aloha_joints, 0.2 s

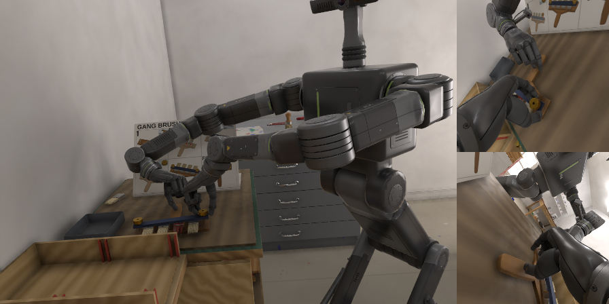R joints 76 44 -95 43 144 -104 -146, 461 -310 46, 1 47 -88, -72 61 32, 20, tips 15 23 125, 15 71 125, 6 43 74, -10 40 66, -21 39 60. L joints 84 1 -98 81 68 -47 28, 444 -181 64, 0 1 -100, -48 87 1, 33, tips 15 -23 125, 24 -71 125, 7 -71 126, -10 -40 62, -22 -39 56. Torso joints 330. Base. Camera 822 660 473, -48 -84 -25, -85 52 -10
[1.473, 0.017, -1.713, 1.419, 1.191, -0.827, 0.483, 0.35, 0.015, -0.023, 0.125, 0.024, -0.071, 0.125, 0.007, -0.071, 0.126, -0.010, -0.040, 0.062, -0.022, -0.039, 0.056, 1.331, 0.760, -1.663, 0.759, 2.512, -1.821, -2.547, 0.20, 0.015, 0.023, 0.125, 0.015, 0.071, 0.125, 0.006, 0.043, 0.074, -0.010, 0.040, 0.066, -0.021, 0.039, 0.060, 0.330, 0.000, 0.000, 0.000]

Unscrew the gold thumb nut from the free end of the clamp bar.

[1.484, 0.012, -1.716, 1.301, 1.571, -0.761, -0.105, 0.34, 0.016, -0.023, 0.125, 0.023, -0.072, 0.126, 0.007, -0.071, 0.126, -0.010, -0.039, 0.065, -0.021, -0.039, 0.057, 1.323, 0.751, -1.666, 0.742, 2.512, -1.827, -2.551, 0.30, 0.020, 0.013, 0.125, 0.015, 0.072, 0.125, 0.006, 0.043, 0.074, -0.011, 0.040, 0.066, -0.021, 0.039, 0.060, 0.329, 0.000, 0.000, 0.000]
